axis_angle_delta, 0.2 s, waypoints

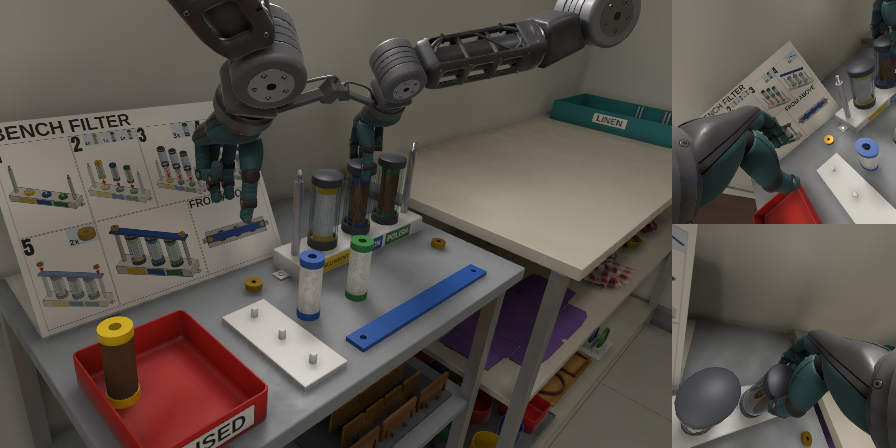R 262 -62 170, 1 -1 -100, 80 -60 1, 49, tips 15 12 124, 25 76 125, 6 76 125, -10 40 62. L 176 283 217, 0 -1 -100, -98 18 0, 54, tips 15 -13 125, 24 -81 126, 6 -81 126, -10 -40 66. Base. Camera -324 630 487, 61 -66 -44, -70 -71 9

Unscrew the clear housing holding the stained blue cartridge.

right position: 0.1 0.0 0.1; rotation: 0.00 0.01 1.00 29.6; gripper: 3.5; thumb: 0.1 1.9 -0.2; index: -0.2 -1.0 -0.1; middle: 0.0 -0.9 -0.2; ring: 0.0 0.0 -0.3
left position: 0.0 0.0 0.0; gripper: 5.4; thumb: 0.0 0.0 0.0; index: 0.0 0.0 0.0; middle: 0.0 0.0 0.0; ring: 0.0 0.0 0.0
base: 0.0 0.0 0.0
